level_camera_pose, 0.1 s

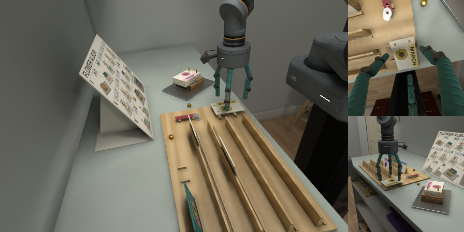R 164 408 653, 0 100 0, -62 0 78, 100. Camera 461, -5 58 82, 100 9 0
R541602413500600500438500578100

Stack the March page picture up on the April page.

R541603413
